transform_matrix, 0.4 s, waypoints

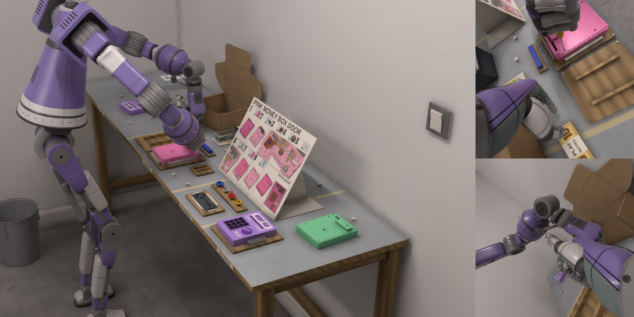R 313 -109 156, -59 80 4, 80 58 13, 0, tips 67 94 80, 23 44 59, 5 42 50, -12 41 47. L 452 -19 68, -5 57 -82, -8 81 57, 18, tips 15 -24 124, 15 -70 125, 7 -43 74, -10 -40 66. Base. Camera -491 -2390 1122, 40 81 -44, 90 -44 0
right matrix: -0.075 0.802 -0.593 0.313 -0.110 0.584 0.804 -0.109 0.991 0.125 0.044 0.156; gripper: 0.000; thumb: 0.067 0.094 0.080; index: 0.023 0.044 0.059; middle: 0.005 0.042 0.050; ring: -0.012 0.041 0.047
left matrix: -0.996 -0.077 -0.048 0.452 -0.091 0.815 0.573 -0.019 -0.005 0.575 -0.818 0.068; gripper: 0.018; thumb: 0.015 -0.024 0.124; index: 0.015 -0.070 0.125; middle: 0.007 -0.043 0.074; ring: -0.010 -0.040 0.066
base: 0.000 0.000 0.000

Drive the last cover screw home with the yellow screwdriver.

right matrix: -0.100 0.986 -0.135 0.339 -0.076 0.128 0.989 -0.093 0.992 0.110 0.062 0.154; thumb: 0.065 0.095 0.080; index: 0.023 0.048 0.056; middle: 0.005 0.047 0.052; ring: -0.013 0.044 0.047
left matrix: -0.996 -0.077 -0.048 0.452 -0.090 0.815 0.573 -0.019 -0.005 0.575 -0.818 0.068; index: 0.015 -0.069 0.125; middle: 0.007 -0.043 0.075
